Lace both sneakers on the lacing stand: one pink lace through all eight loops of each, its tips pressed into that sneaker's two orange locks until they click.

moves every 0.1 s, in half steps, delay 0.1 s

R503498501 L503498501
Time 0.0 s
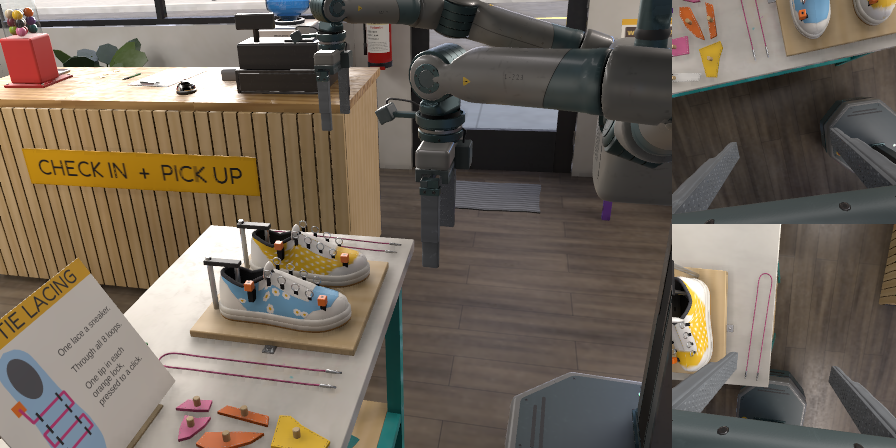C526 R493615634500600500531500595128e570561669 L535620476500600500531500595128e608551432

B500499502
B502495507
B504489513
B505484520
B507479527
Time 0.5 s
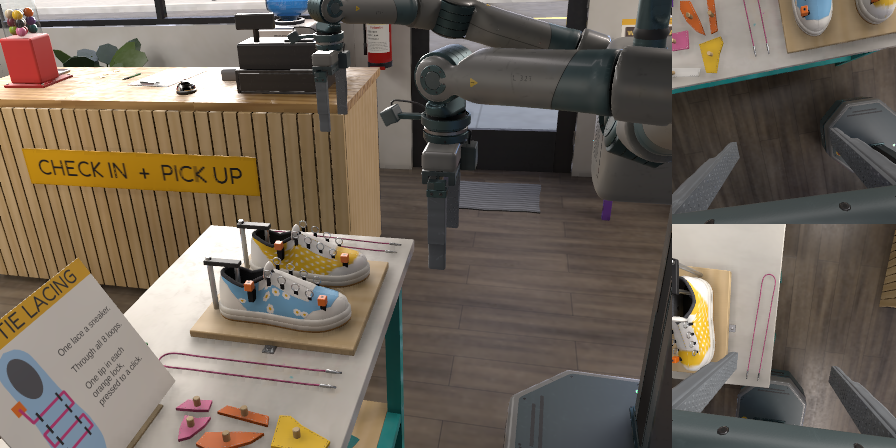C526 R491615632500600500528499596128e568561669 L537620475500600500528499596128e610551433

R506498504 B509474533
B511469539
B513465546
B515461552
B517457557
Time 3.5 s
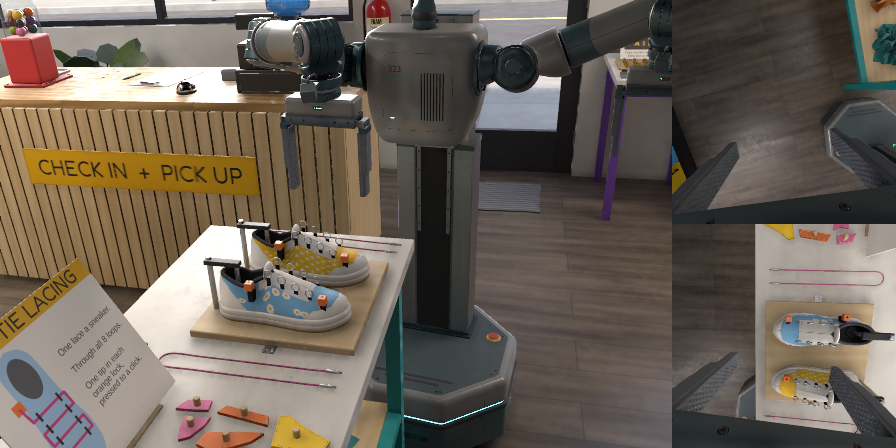C526 R491615525500600501406500535128e461561605 L651620559500600500406500535128e700552628

B508477530
B506483523
B504488516
B502493509
hold
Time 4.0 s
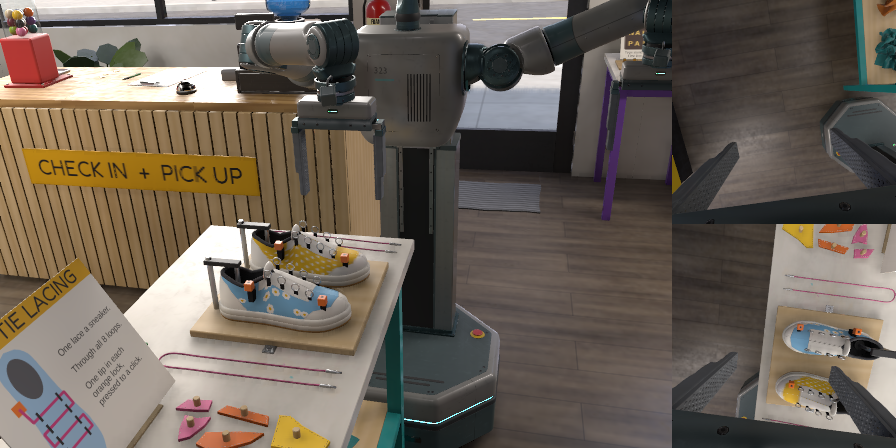C526 R497615520500600500404500527128e459561596 L653620569500600500403500526128e694552643

hold
hold
hold
L496500501498500501500
L494504496496500501500
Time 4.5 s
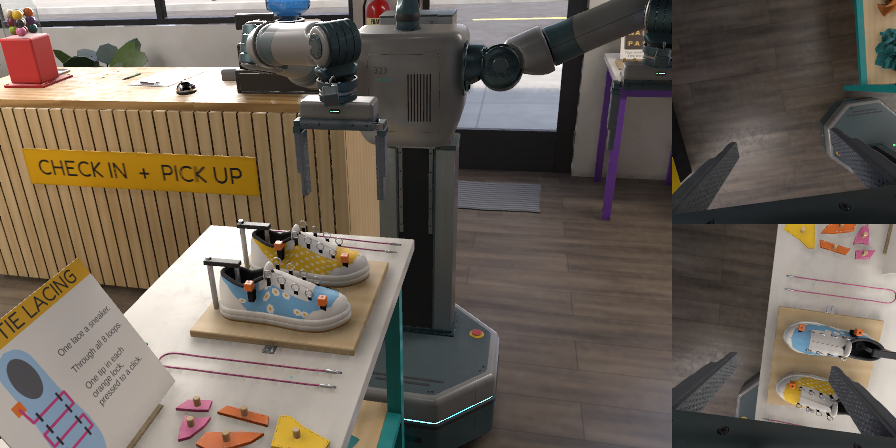C526 R497615520500600500404500526128e459561595 L653620569500600500403500526128e694552644

L492510490493502503500
L489518483491502504500
L483524474485502506500
L476530467481504507500
L467534461478504511500
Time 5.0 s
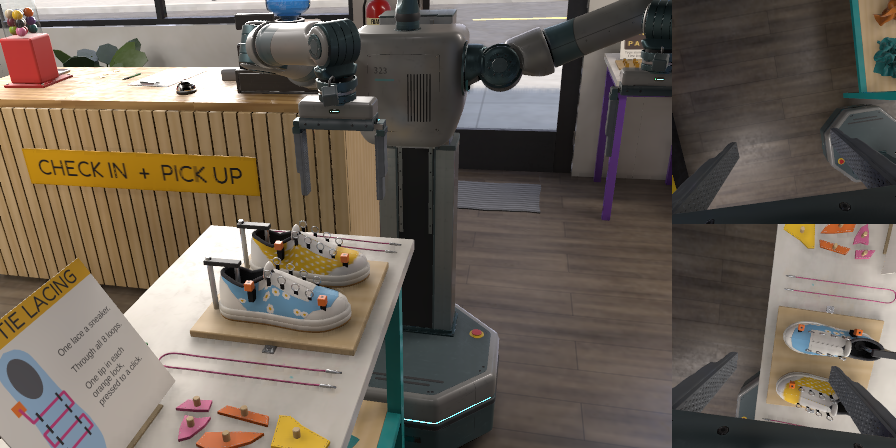C526 R497615520500600500404500526128e459561595 L651623566497600494404499527128e695554644

L458536454475506512500
L447538448472508516500
L435536440466510518500
L418534436463512521500e516578476
L402528434460516525500e515586472
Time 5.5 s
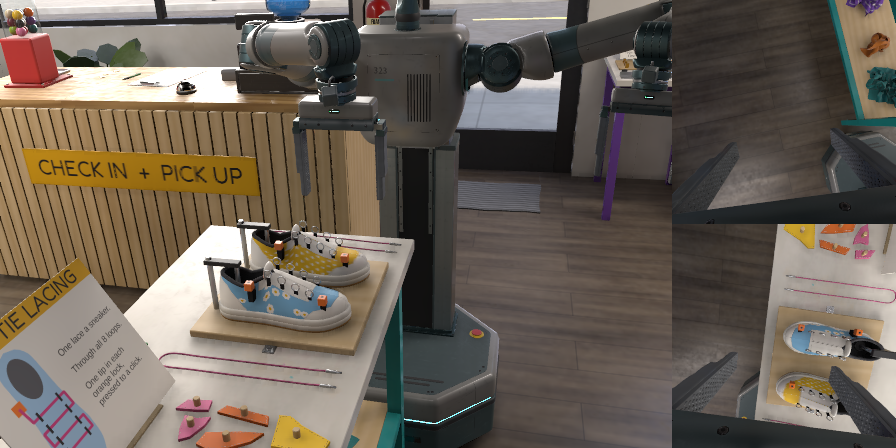C526 R497615520500600500404500526128e459561595 L642631555487596476406495532128e698564642

L382518433457520528500e512592465
L362506437454522531500e505590459
L341490443452526537500e500594452
L318474455449530540500e496596448
L299452471445536546500
